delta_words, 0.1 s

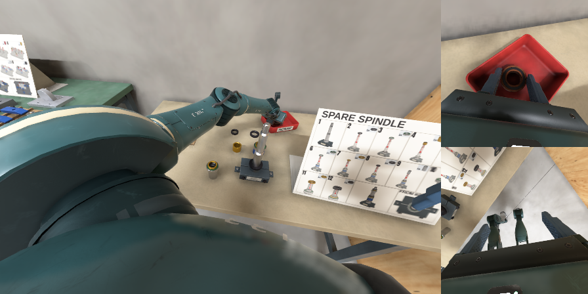R 365 230 57, 0 100 0, 69 0 -72, 110. L 305 476 666, 46 70 55, 76 0 -64, 53. Base. Head 46 46. Camera 505, 0 72 69, 100 0 0

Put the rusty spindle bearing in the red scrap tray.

R right 0 L down 6 tipaway 0 close 9 B500500500
